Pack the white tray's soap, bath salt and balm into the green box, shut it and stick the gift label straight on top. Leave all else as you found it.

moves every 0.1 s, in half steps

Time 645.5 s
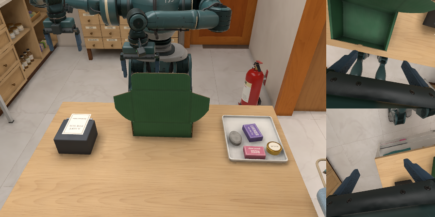C539 R393628513500600500600500494110e355592575 L474638473500600500400500506110e546591494

L500500500500500500460
L517500496500498500460
L541500490500498500460
L572500482500496500465
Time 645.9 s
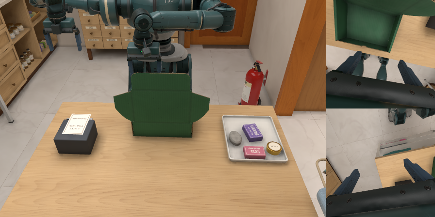C539 R393628513500600500600500494110e355592575 L480638471500600500400500505087e550591494

L596500476500494500500
L610502474500492500500
L614502474500492500500
L616500473502492499500
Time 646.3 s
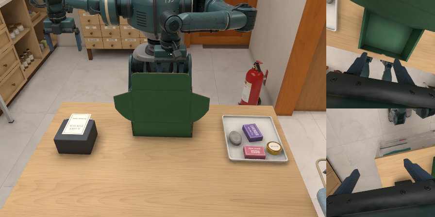C539 R393628513500600500600500494110e355592575 L505638465500600500400500499065e570593497

L616500473502492499500
L614500474500492500500
L614500474500492500500
L616500473500492500500
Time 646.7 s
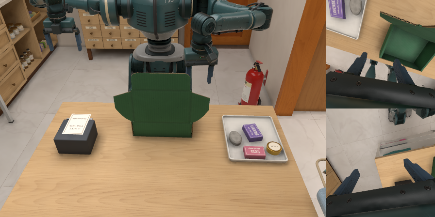C539 R393628513500600500600500494110e355592575 L530638459499600500400499493065e587595505

L616500473499492498500e553498537
L613500472501492497500
L607500474500492500500
L590500480500494500500
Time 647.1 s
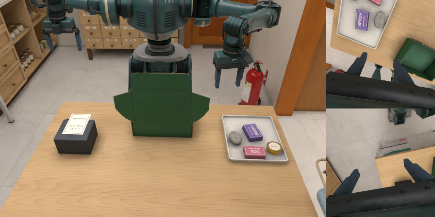C539 R393628513500600500600500494110e355592575 L555638453499600500401499487065e598596513

L567500485
L537500491499498498500
L514500496
hold
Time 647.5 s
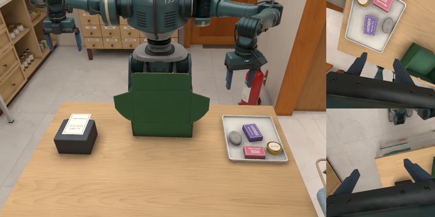C539 R393628513500600500600500494110e355592575 L562638452500600500401500486065e600596515

hold
hold
B502503500
B507509500
B513518500
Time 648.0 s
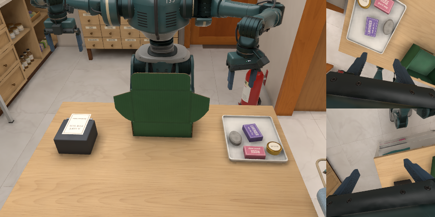C539 R396628512500600500600500494110e356592574 L564638450500600499401500486065e602596514

B517524500
B519528500
B520528500
B517524500
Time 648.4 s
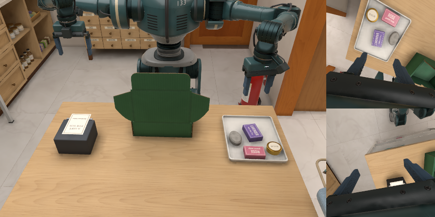C539 R408628502500600500600500494110e367592565 L576638440500600500401500486065e613596505

B512517500
B506508500
hold
hold
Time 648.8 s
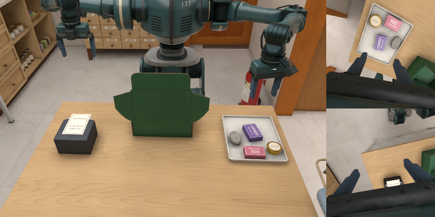C539 R410628500500600500600500494110e372592561 L579638438500600500401500486065e618596501

hold
hold
hold
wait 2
R500506500 L500506500
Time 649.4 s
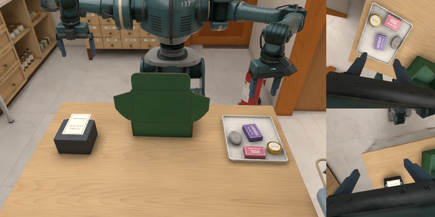C539 R410628500500600500600500494110e372592562 L579638438500600500401500486065e617596502

R500518500e500518500 L500518500e500518500
R500532500e500532500 L500532500e500534500
R500542500e500542500 L500542500e500542500
R500550500e500548500 L500552500e501544502
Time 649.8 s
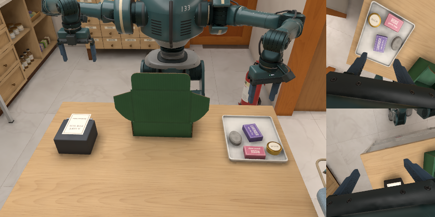C539 R410635500500600500600500494110e372599562 L579645438500600500401500486065e617602502

R500552500e500548500 L500552500e501546502
R500546500e500544500 L500546500e500544500
R500538500e500540500 L500540500e500542500
R500538500e500540500 L500538500e500540500
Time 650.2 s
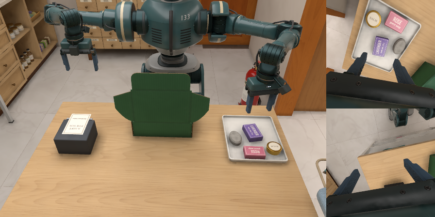C539 R410645500500600500600500494110e372609562 L579656438500600500401500486065e617612502

R500540500e500540500 L500538500e500540500
R500540500e500540500 L500538500e500540500
R500538500e500538500 L500538500e500540500
R500530500e500534500 L500532500e500536500
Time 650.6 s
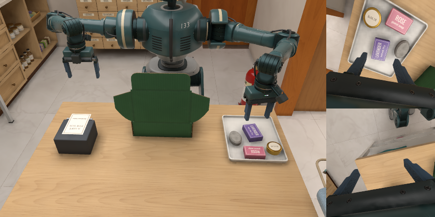C539 R410654500500600500600500494110e372618562 L579664438500600500401500486065e617621502

R500516500e502522499 L500518500e499524498
hold
R500500500
hold
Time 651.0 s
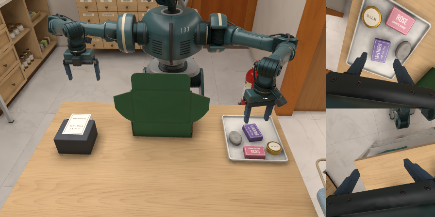C539 R410656500500600500600500494110e372620561 L579666438500600500401500486065e617624502

hold
hold
L499524503
L500548504
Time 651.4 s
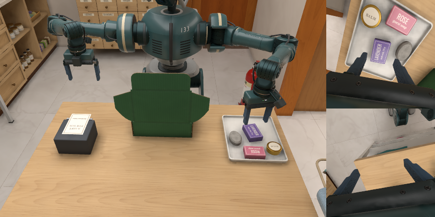C539 R410656500500600500600500494110e372621561 L579670438500600500401500486065e618625502

L500558504
L499556503500502500500
L501550502
L500540500
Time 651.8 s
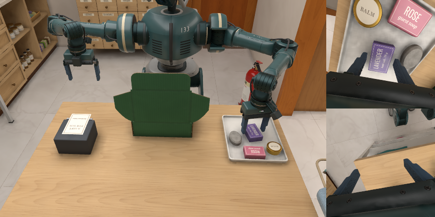C539 R410656500500600500600500494110e372621561 L579681439500600500401500487065e619630503

L500522500
L500508500
hold
L500500500500500500477
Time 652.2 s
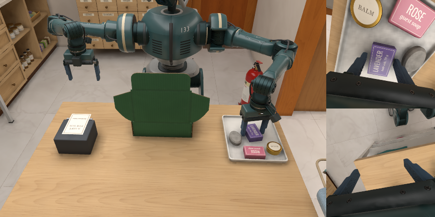C539 R410656500500600500600500494110e372621561 L579683439500600500401500487065e619631503

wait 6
L500500500500500500490
hold
hold
hold
hold
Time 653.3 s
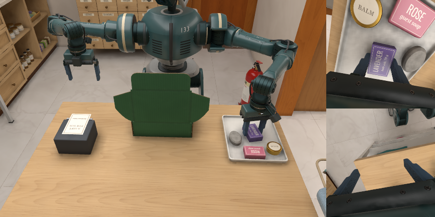C539 R410656500500600500600500494110e372621561 L579683439500600500401500487049e619631503

L500472500
L498442501
L485416507
L468408516500502500500
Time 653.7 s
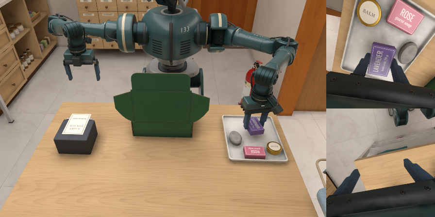C539 R410656500500600500600500494110e372621561 L578672440500600500401500487049e618627502

L436428530500508500500
L408456542502512499500e476474482
L394474542502512499500
L388482537501512502500
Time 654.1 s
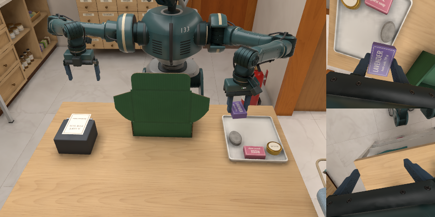C539 R410656500500600500600500494110e372621561 L559660448501600500400501494049e613621498

L385490529501510502500
L382494519500508500500
L379498511500506500500
L380500506501506502500e412484459
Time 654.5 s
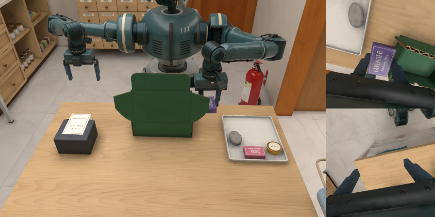C539 R410656500500600500600500494110e372621561 L533659452501600500400501501049e597619488

L381500503501506502500
L381500503498506501500
L379500504498506501500
L382500505498506501500
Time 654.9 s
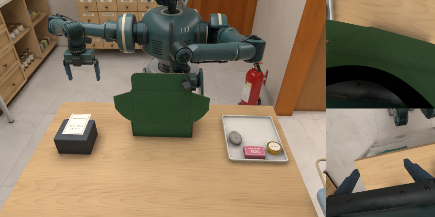C539 R410656500500600500600500494110e372621561 L507659453501600501400500505049e575617481

L385504505498506501500
L393508504
L419512504
L446510504
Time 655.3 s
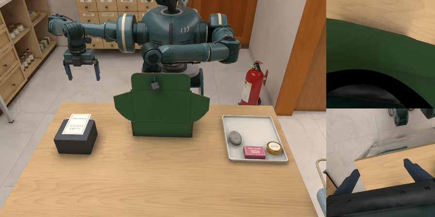C539 R410656500500600500600500494110e372621561 L484661455501600500400501508049e554617481

L472506501
hold
hold
hold
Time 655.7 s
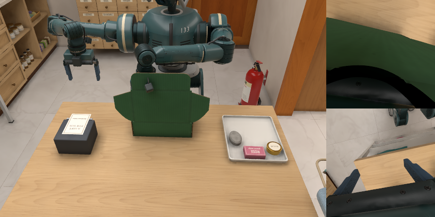C539 R410656500500600500600500494110e372621561 L480662455500600500400500508049e550617481

L499528498
L499556498
L502572499
L500576500
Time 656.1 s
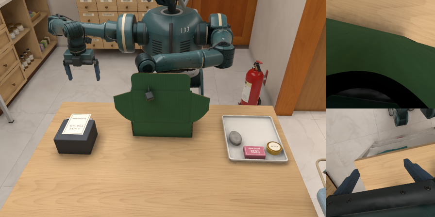C539 R410656500500600500600500494110e372621561 L480672455500600500400500508049e551622480

L500570500
L500554500
L500532500
L500512500500500500510
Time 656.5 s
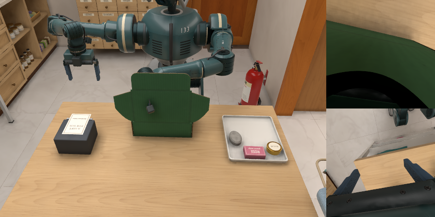C539 R410656500500600500600500494110e372621561 L480684455500600500400500508049e552628480

L500504500
hold
hold
hold
hold
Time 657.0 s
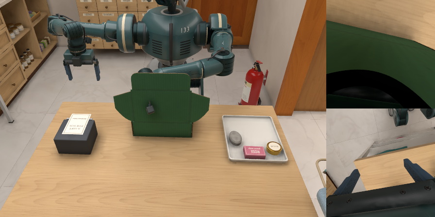C539 R410656500500600500600500494110e372621561 L480684455500600500400500508059e551629480

L500470500
L500436500
L500406500
L510394501500498500508
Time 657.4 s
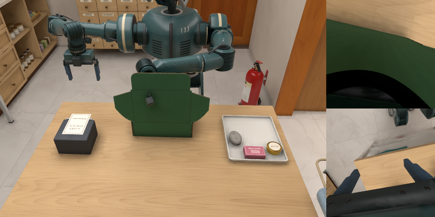C539 R410656500500600500600500494110e372621561 L480672455500600500400500508059e551622480

L554422503500484500500
L600464504502468499500
L624490504502460499500
L628498506501460502500
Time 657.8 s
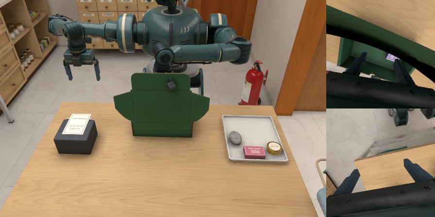C539 R410656500500600500600500494110e372621561 L499661455500600500401500488067e569617481

L629500507500460500500e621498522
L630502506502460499500e616498532
L630502506502460499500
L631502504502458499500
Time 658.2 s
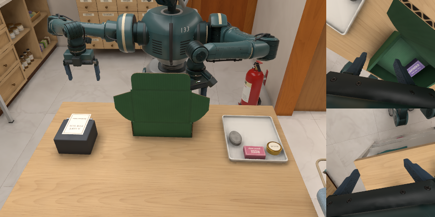C539 R410656500500600500600500494110e372621562 L527660457500600499409499459067e595617487

L628500496502458499500
L626500485502458499500
L619502464502452499500
L612504445502448499500
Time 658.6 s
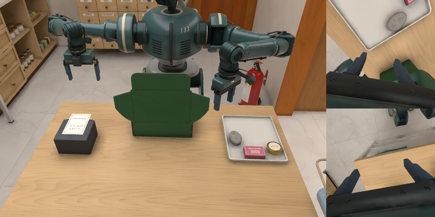C539 R410656500500600500600500494110e372621562 L554660453500600500428500431067e613620498

L603504427500448500500
L595502415499448498500e496494498
L589504409499448498500
L586502409499448498500
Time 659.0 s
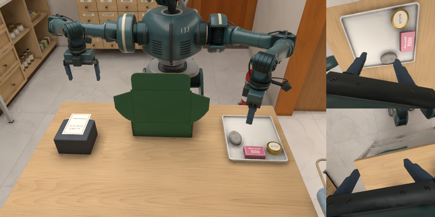C539 R410656500500600500600500494110e372621561 L576661435499600500461500408067e613620499

L581504415499452498500
L573504422499456498500
L552518445499468498500
L527536471499486498500
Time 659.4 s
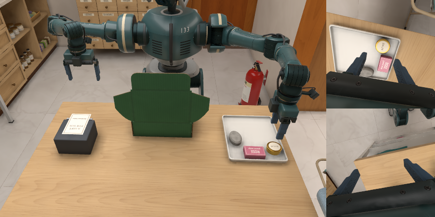C539 R410656500500600500600500494110e372621561 L591663419499600501492501400067e604620492

L509532487499496498500
L501514494
hold
hold
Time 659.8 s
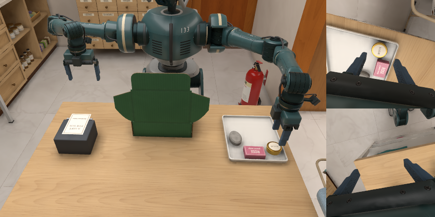C539 R410656500500600500600500494110e372621561 L592667417500600501494501400067e603622491

hold
L502524503
L503548505
L505558504
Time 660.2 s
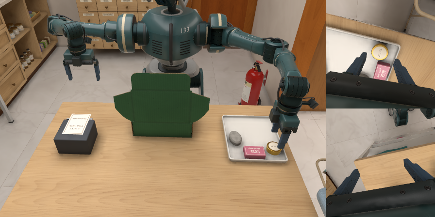C539 R410656500500600500600500494110e372621561 L593672418500600501494501400067e605625492

L502556503
L501550502
L501540502
L500522500
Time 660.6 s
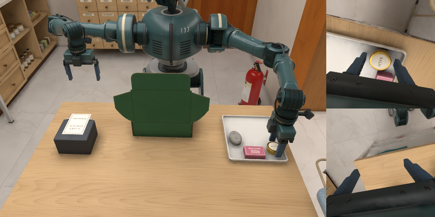C539 R410656500500600500600500494110e372621561 L593683418500600501494501400067e606630492

L500506500
hold
L500500500498500501477
L500500500
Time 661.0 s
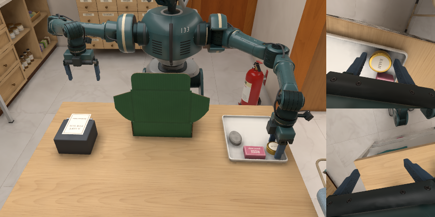C539 R410656500500600500600500494110e372621561 L593684418500600500494500400062e607630493

L500500500500500500500
hold
hold
hold
hold
L500500500500500500490
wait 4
L500474500
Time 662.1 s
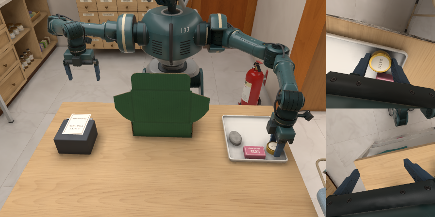C539 R410656500500600500600500494110e372621561 L593684418500600500494500400050e607630493

L498444501
L487418509500504500500
L475412521500512500500
L449434542500528500500
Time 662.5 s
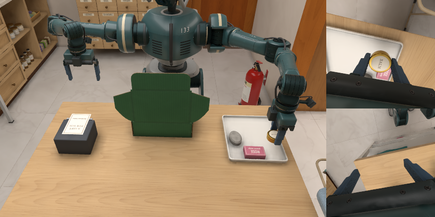C539 R410656500500600500600500494110e372621561 L590668421500600500490500401050e607623494

L423464562502544499500
L412482571502552499500
L410486575501552502500e516488514
L407488574501552502500
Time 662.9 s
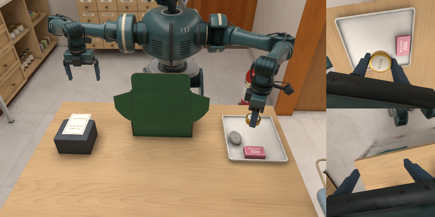C539 R410656500500600500600500494110e372621561 L572662435501600499455500411050e612621498

L406490572503552501500
L402492566503554501500
L396492560501554502500
L393494555501554502500
